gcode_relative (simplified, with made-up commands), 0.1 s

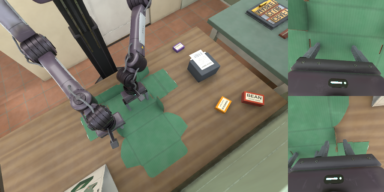R 574 -128 82, -1 0 -100, -1 -100 0, 44. L 494 30 17, 22 0 -98, -1 -100 0, 99. Base. Camera 786 -39 732, -39 15 -91, 54 84 -9

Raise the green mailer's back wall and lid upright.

T2 G91 G1 X0.0 Y0.0 Z0.0 A0.0 B0.0 C0.0 S99.6
